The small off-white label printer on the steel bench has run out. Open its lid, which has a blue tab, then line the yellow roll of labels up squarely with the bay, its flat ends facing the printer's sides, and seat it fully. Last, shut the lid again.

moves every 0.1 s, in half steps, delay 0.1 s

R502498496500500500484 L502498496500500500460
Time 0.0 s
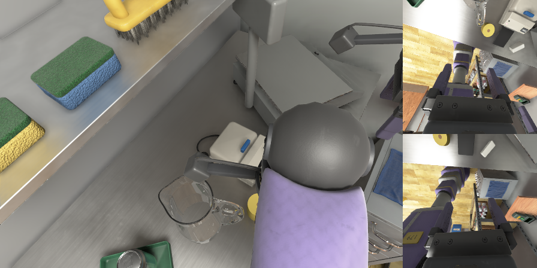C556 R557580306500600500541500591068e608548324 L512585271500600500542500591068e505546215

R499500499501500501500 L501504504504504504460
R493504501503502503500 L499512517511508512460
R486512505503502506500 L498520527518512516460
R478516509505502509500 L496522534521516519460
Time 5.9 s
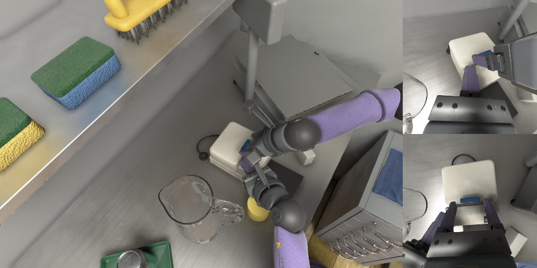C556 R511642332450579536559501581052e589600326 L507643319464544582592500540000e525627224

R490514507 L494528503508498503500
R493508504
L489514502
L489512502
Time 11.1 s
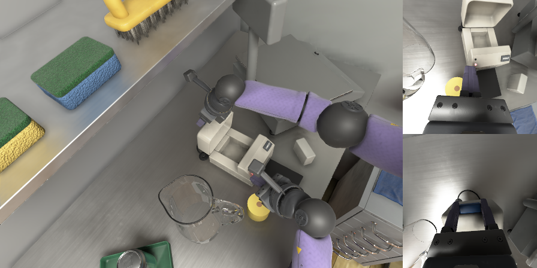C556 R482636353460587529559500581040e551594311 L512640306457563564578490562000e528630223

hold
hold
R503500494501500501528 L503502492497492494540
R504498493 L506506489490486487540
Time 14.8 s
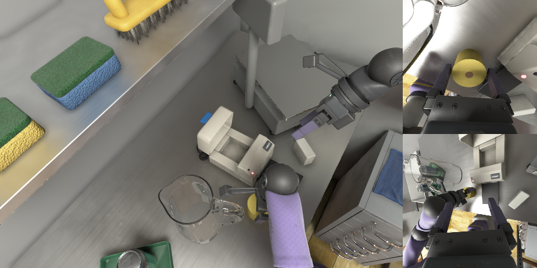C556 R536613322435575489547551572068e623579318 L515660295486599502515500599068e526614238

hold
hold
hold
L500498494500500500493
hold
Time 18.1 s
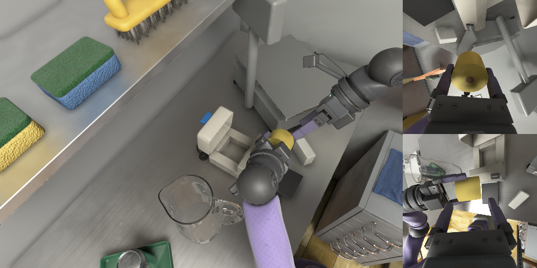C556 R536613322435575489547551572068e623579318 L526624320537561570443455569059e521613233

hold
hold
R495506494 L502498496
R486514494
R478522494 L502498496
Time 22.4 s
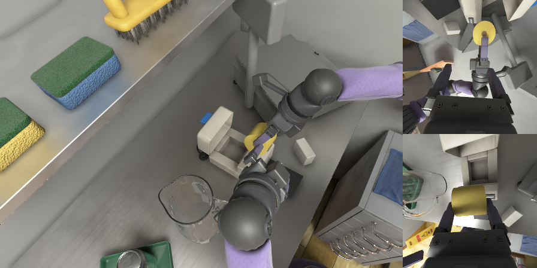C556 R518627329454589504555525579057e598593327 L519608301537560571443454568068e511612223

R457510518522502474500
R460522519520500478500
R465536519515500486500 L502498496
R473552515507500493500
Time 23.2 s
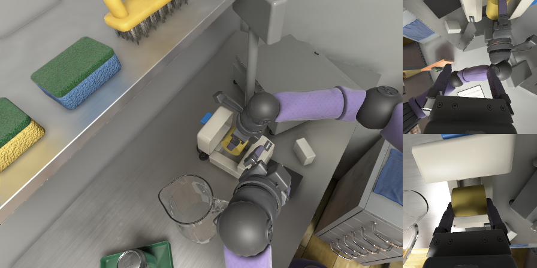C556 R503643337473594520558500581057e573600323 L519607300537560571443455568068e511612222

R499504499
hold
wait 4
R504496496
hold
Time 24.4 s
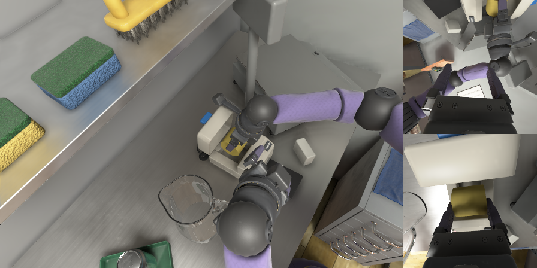C556 R503645337472594520558500581057e573601323 L519607300537560571443455568068e511612222

R500528500
R503532497
R503530497
R502526496
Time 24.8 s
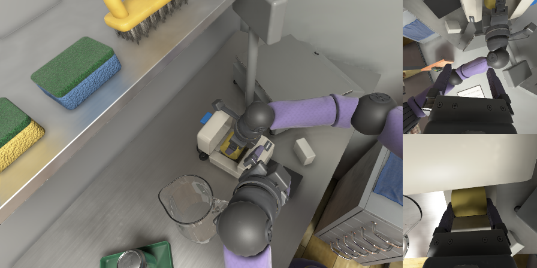C556 R502652338472594520558500581057e572603322 L519607300537560571443455568068e511612222

R502520496
R503516494
R504508496
R503504497
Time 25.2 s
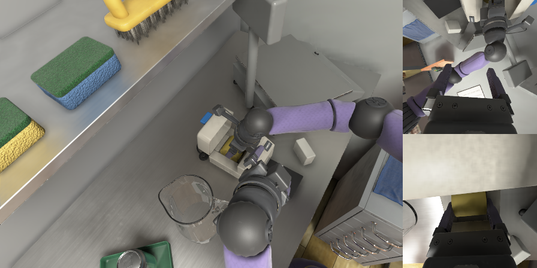C556 R502656338472594520558500581057e572606321 L519607300537560571443454568068e511612222

hold
R503506497
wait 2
R503506497500500500510
hold
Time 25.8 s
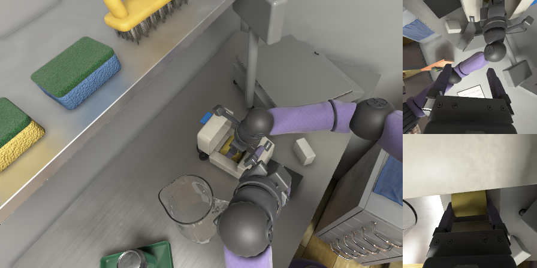C556 R502656338472594520558500581057e571606321 L519607300537560571443455568068e511612222

hold
hold
R503488494
R503474494
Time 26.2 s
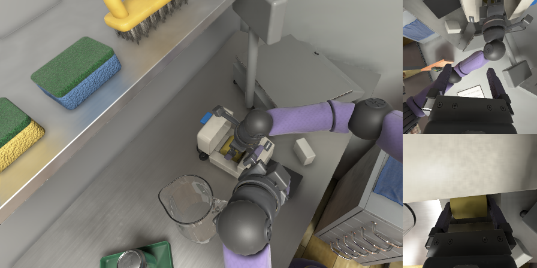C556 R502657338472594520558500581067e572606321 L518607300537560571443455568068e511612222

R502456496
R501434499501500504500
R496418501507500510500
R491408505512500516500
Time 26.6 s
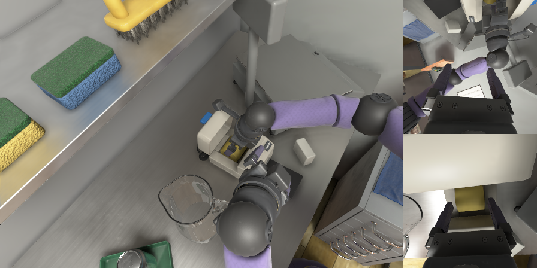C556 R502646338470593521558501581067e573601323 L518607300537560571443455568068e511612222

R477414513515500519500
R457432527512500516500
R441456539507500510500
R438482542503500506500
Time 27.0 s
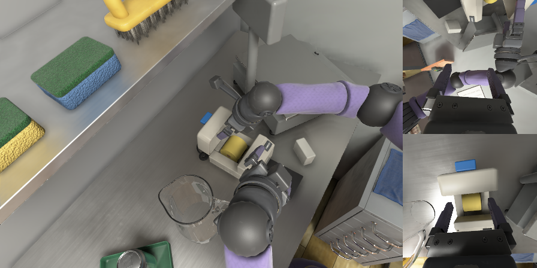C556 R495629343459586529558500581067e568597322 L519607300537560571443455568068e511612222

R448502535
R464518523
R480528514
R488532508
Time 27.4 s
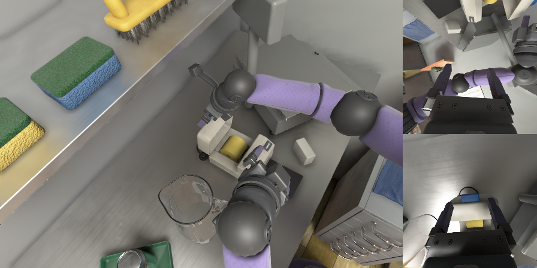C556 R485630351458586529558501581067e558596317 L518607300537560571443455568068e511612222

R493526504
R499514499
R503506494
hold
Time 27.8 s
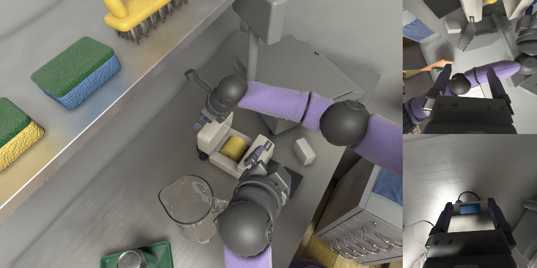C556 R482636353458586530558501581067e553596313 L519607300537560571443455568068e511612222

R507498493
hold
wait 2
R506496492500500500472
hold
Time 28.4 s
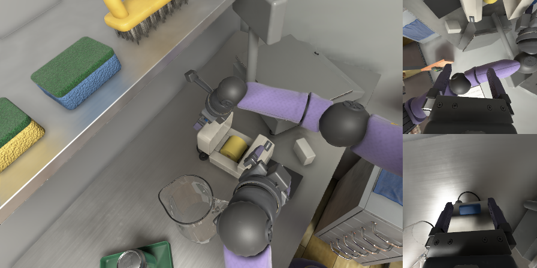C556 R482636353458586530558501581067e553596313 L519607300537560571443455568068e511612222

R506498495
R506498495
hold
R507496493500500500497
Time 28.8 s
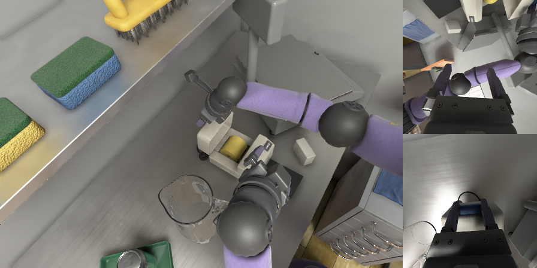C556 R482637353458586530558501581040e552596312 L519607300537560571443455568068e511612222

hold
R507496493500500500508
R509496492
R519492485
R530486477e539504527
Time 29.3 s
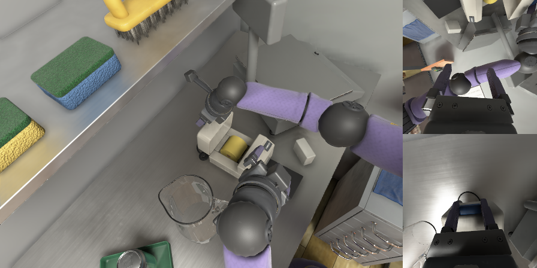C556 R482636353458586530558501581040e553596313 L518607300537560571443455568068e511612222

R545486466500500500500
R555488459500500500500
R559496455
R557504455
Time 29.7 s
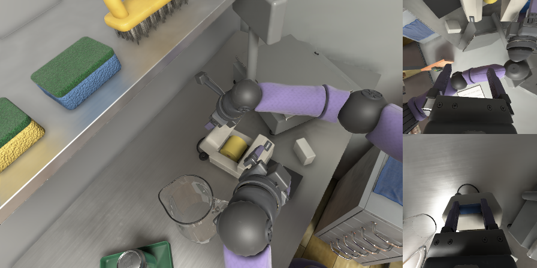C556 R490634347457585531558500581040e566598321 L519607300537560571443455568068e511612222

R554512458499498499500
R551520461
R548528463 L503498494
R543530467500500500500
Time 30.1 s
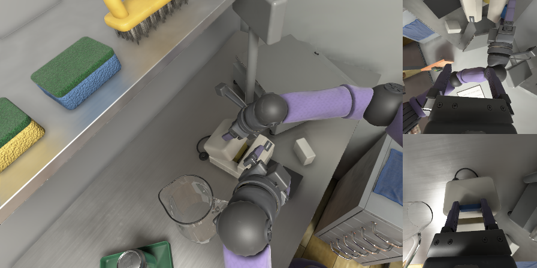C556 R501637339457585531558500581040e578600325 L518607300537560571443455568068e511612222

R533528474
R525522482
R516518488
R513518490
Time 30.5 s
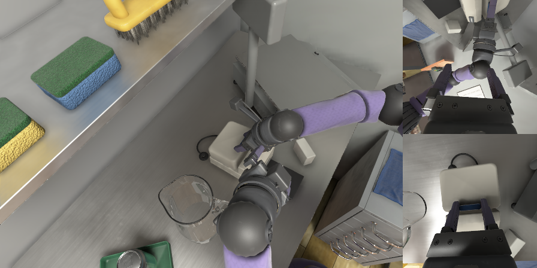C556 R507644334456584531558500581040e585602325 L519607300537560571443455568068e511612222

R509518492
R506518495
R506522495
hold
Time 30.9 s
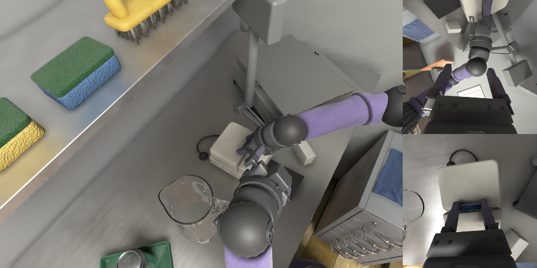C556 R508646333455584532558500581040e586603325 L519607299537560571443454568068e511612222

R506522495
hold
hold
R506512495496500496528
R506504495
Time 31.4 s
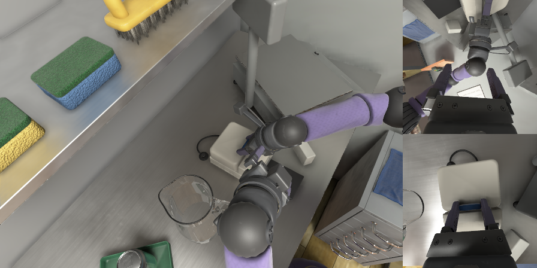C556 R508646333455583532558500581040e586603325 L519607300537560571443455568068e511612222

R506498495
R510494502
hold
R500492497
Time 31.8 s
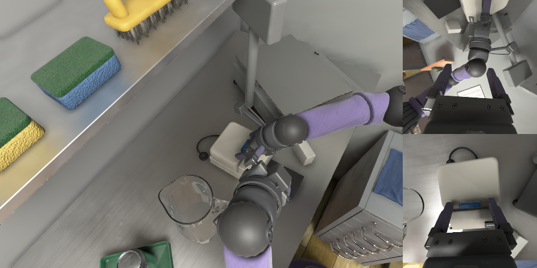C556 R510645333456585531558501581068e586603325 L519607300537560571443455569068e511612222

R503484492
R510472488
R519452482
R528436480
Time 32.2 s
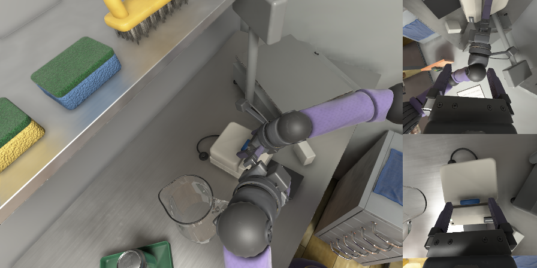C556 R511641332456585531558501581068e587601326 L518607299537560571443455568068e511612222

R532426476
R532424476e514468506
R528436480
R520452484
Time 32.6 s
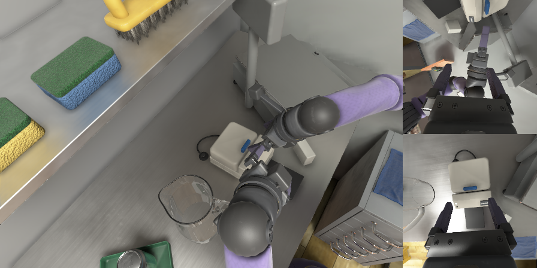C556 R517625327456584531558501581068e591595327 L519607300537560571443455568068e511612222

R512472489
R504486493
hold
hold
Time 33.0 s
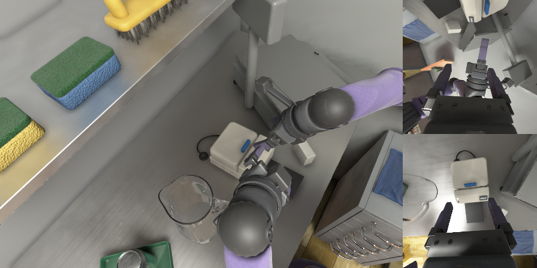C556 R519620326456585530558501581068e592592327 L519607300537560571443455568068e511612222

hold
hold
hold
R501500499
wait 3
R502498496
